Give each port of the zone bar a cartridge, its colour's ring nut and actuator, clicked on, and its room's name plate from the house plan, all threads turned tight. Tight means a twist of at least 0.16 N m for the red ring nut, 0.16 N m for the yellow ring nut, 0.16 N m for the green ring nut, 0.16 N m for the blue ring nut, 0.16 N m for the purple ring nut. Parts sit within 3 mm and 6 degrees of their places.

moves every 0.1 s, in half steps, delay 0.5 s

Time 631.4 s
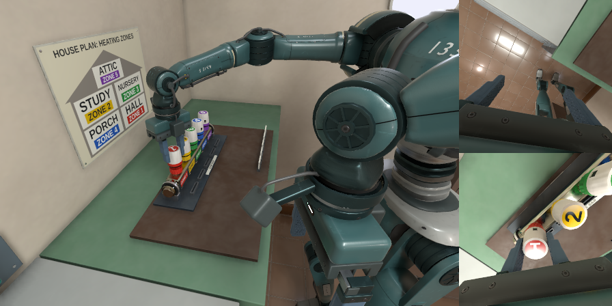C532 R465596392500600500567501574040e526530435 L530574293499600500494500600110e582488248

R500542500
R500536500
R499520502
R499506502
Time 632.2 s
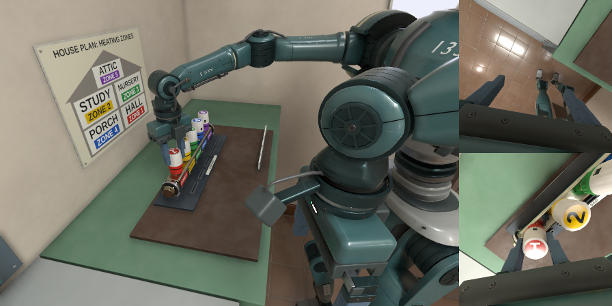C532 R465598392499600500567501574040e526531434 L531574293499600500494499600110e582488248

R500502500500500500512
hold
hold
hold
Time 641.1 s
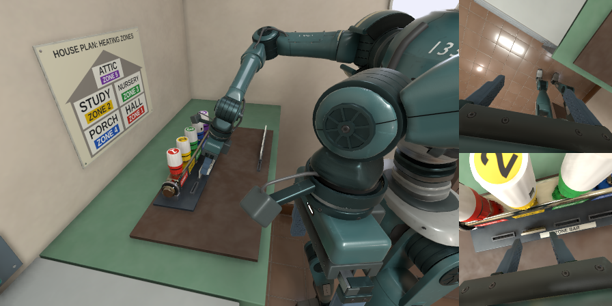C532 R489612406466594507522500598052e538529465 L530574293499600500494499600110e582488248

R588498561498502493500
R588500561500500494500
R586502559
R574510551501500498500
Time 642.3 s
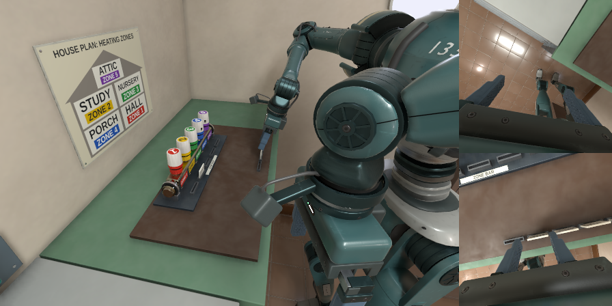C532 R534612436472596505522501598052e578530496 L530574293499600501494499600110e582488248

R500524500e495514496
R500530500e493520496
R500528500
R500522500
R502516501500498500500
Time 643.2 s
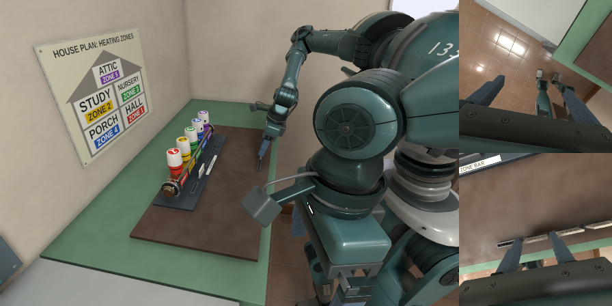C532 R534620436473596506522501598052e576534495 L530574293499600500494500600110e583488248

R500500500500500500460
R500500500500500500460
R500500500500500500460
R500500500500500500490
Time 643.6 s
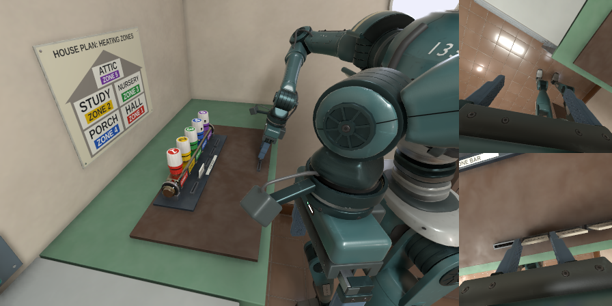C532 R534621437473596505521500598052e576534495 L530574293499600500494499600110e583488248

R500496500500500500490
R500480500500500500490
R496460501
R482450509
R465450518
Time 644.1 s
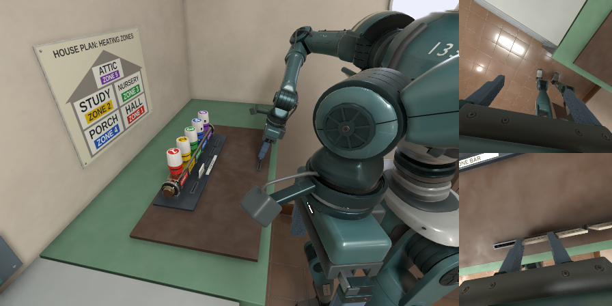C532 R534621437473596505521500598045e576534495 L530574293499600500494499600110e582488248

R437462533
R413476542501500503500
R401490549500500506500
R398496550502500507500
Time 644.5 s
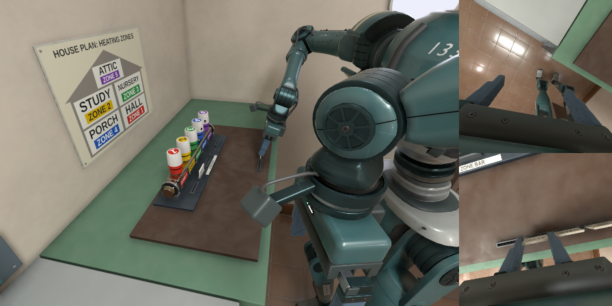C532 R534616437473596505521501598045e579532496 L530574293499600500494499600110e582488248

R400500551502500507500
R403504549e462494486
R415512543501500504500e461496484
R435516534e465496485
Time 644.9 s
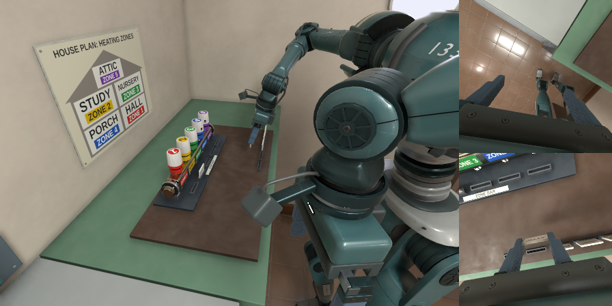C532 R520609444472596506521500598045e579530496 L530574293499600500494499600110e583488248

R462522520e478504489
R485520508e487504494
R499514502
hold
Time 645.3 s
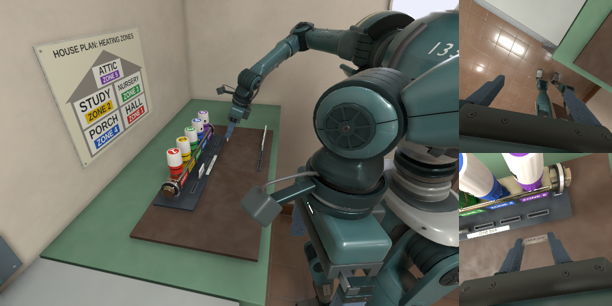C532 R499609454468595506521501598045e571530493 L530574293499600500494499600110e582487248

hold
R503508499
R503514499
R502518501
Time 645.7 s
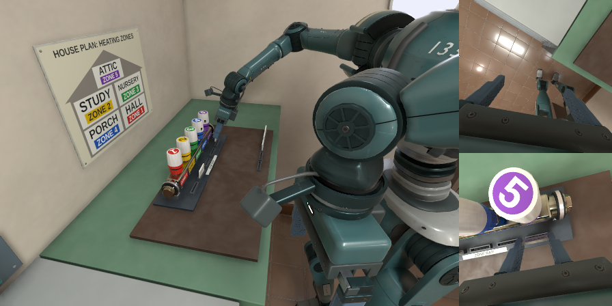C532 R492613458467594506521501598045e568530492 L530574293499600500494500600110e582488248

R500518500
R502518501
R502516501
R502510501
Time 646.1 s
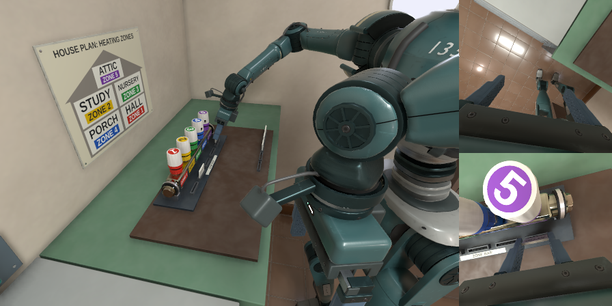C532 R492614458467594506521501598045e567531492 L530574293499600500494500600110e582488248

hold
hold
R503500499498500499510
R503500499498500499507
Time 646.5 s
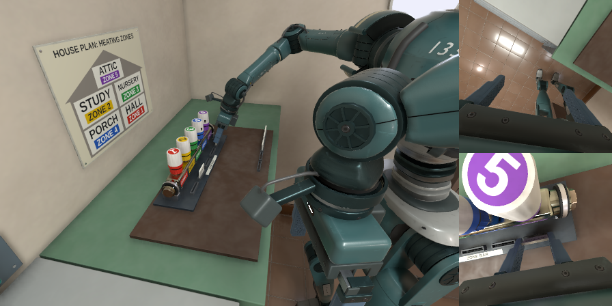C532 R493618458467594506521501598045e567532491 L530574293499600500494500600110e582488248

hold
hold
hold
hold
R513482498
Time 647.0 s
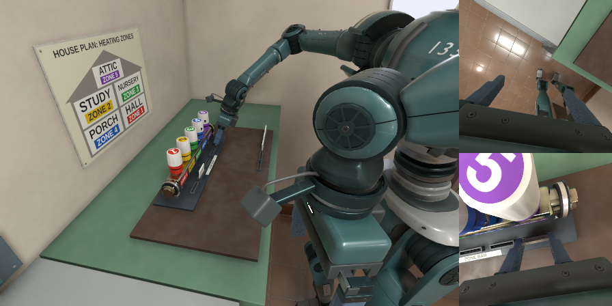C532 R493619458467594506521501598051e567532491 L530574293499600500494500600110e582488248

R528466496
R551458503
R571460516
R587474536501500498500
R595488551499500496500
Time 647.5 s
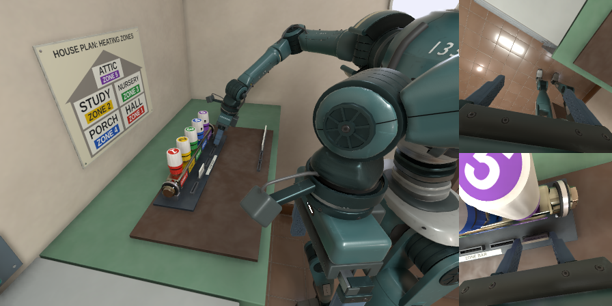C532 R494617457467594506521501598052e568531492 L530574293499600500494500600110e582488248

R602496557500502494500
R602498557500502492500
R602498557500502492500e624506499
R600500556498500493500
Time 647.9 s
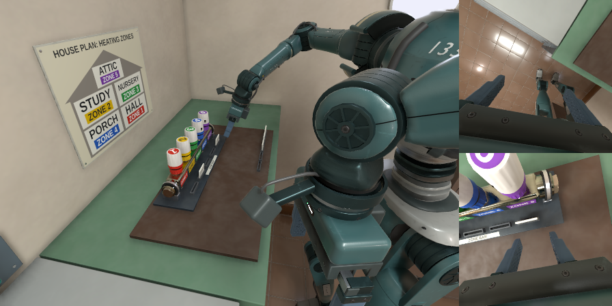C532 R507610461467594506521501598052e583530498 L530574293499600501494499600110e582488248

R589508551
R573516542
R542520526
R518520510
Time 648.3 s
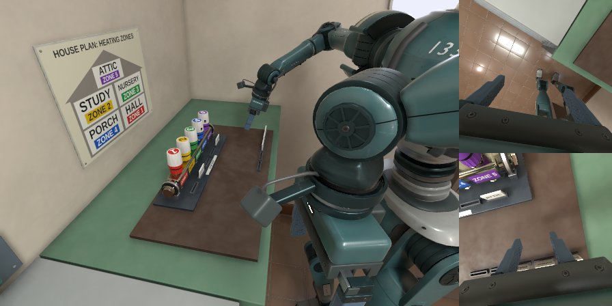C532 R529609473472596506522500597052e608531500 L530574293499600501494499600110e582487248

R503514503
hold
hold
hold
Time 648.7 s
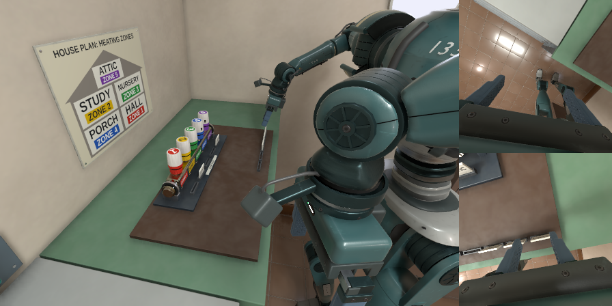C532 R544612481473596505522501598052e626530497 L530574293499600501494499600110e582487248

R500512500
R500524500
R499532502e486504504
R499530502e491508503
R500522500e491502503
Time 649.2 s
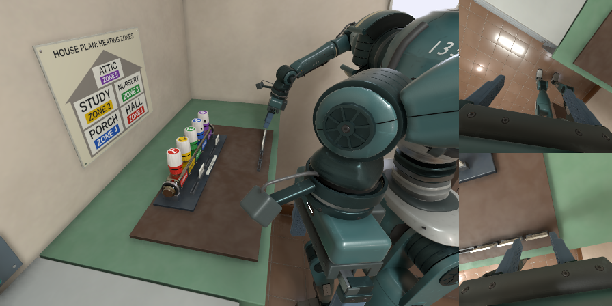C532 R544613482473596505522501598052e626530497 L530574293499600500494499600110e582487248

R500514500500498500500e493500502
R500508500
hold
hold
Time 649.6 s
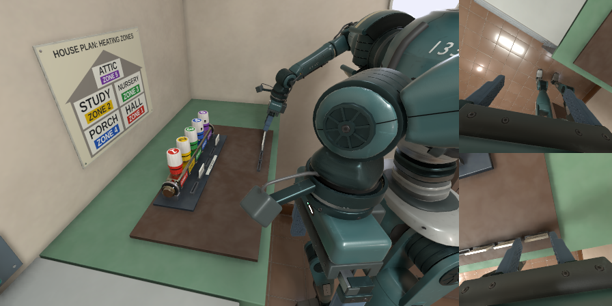C532 R544618482473596505522501598052e623531498 L530574293499600500494500600110e582488248

hold
R500500500500500500460
R500500500500500500460
R500500500500500500460
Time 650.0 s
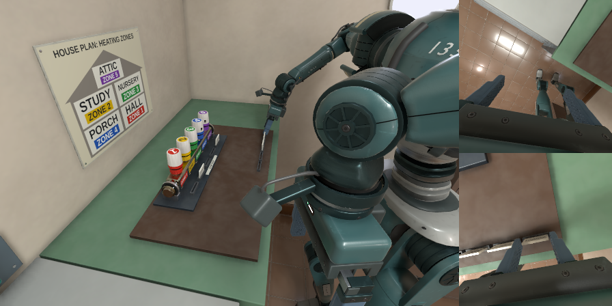C532 R544621482473596505521501598052e622531498 L530574293499600500494499600110e582488248

R500500500500500500490
R500490500500500500490
R500470500500500500490
R492454493
R474446481
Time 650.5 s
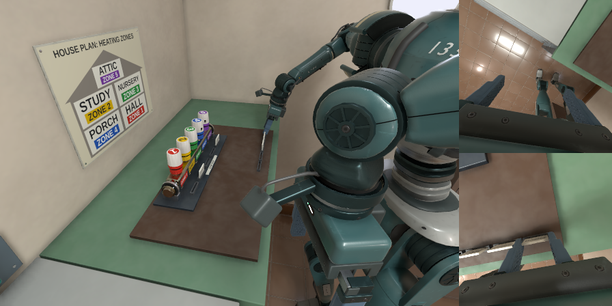C532 R544621482473596505521501598045e622531498 L530574293499600500494499600110e582488248

R451454464
R428470448501500503500
R419486439
R413494435501500504500
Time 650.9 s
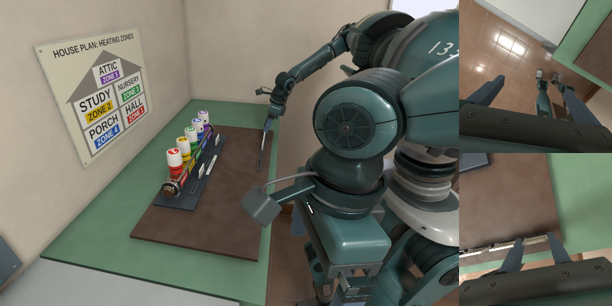C532 R544617482473596505521501598045e624530497 L530574293499600500494500600110e582488248

R413498435
R413500437501500504500
R413500435501500504500
R413500435501500504500e387492473
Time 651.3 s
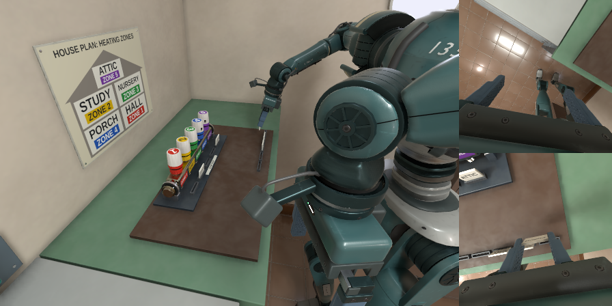C532 R533609473472596506521500598045e609530500 L530574293499600500494500600110e582488248

R413500435e392490464
R415500438501500504500e398490458
R422508442e411500451
R434514450
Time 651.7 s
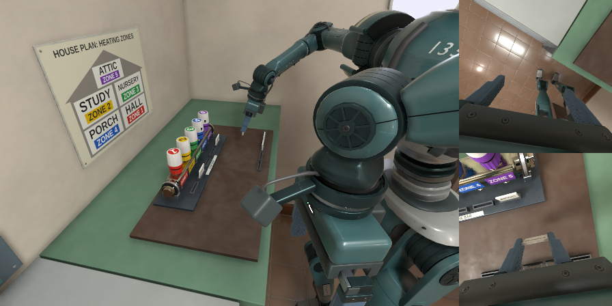C532 R515609460470595506521500598045e585530498 L530574293499600500494500600110e582488248

R454520465
R478522483
R495516496
R501508503
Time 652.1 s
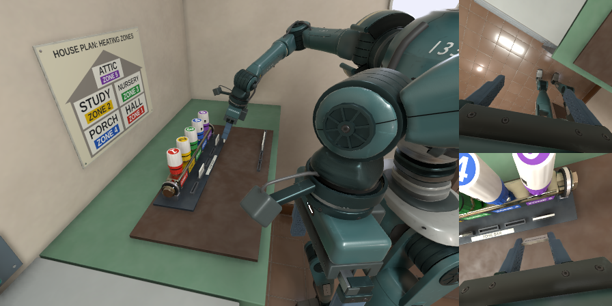C532 R497609446468595507522500598045e563529489 L530574293499600500494500600110e582487248

hold
hold
R500500500
hold
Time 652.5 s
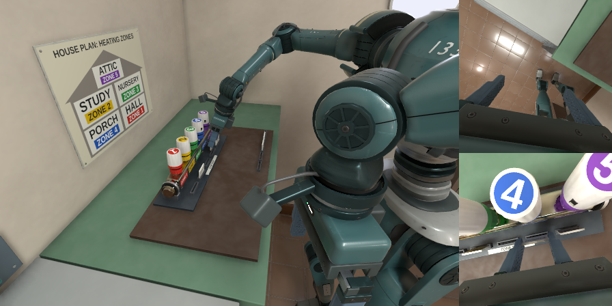C532 R489613440468595507522500598045e556531484 L530574293499600500494500600110e582487248

hold
R500506500
R502514501
R502518501
R500518500
R500518500
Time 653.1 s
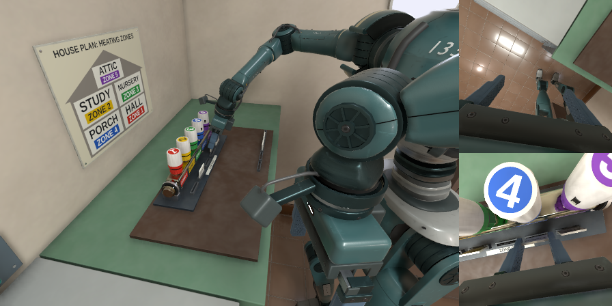C532 R489613441468594507522501598045e556531485 L530574293499600500494499600110e582487248

R503516499
R503510499
hold
hold
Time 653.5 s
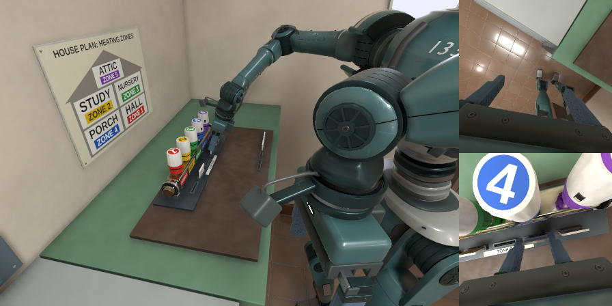C532 R489616441468594507522501598045e556532484 L530574293499600500494499600110e582487248

hold
R502500501498500499510
R502500501498500499507
R502500501
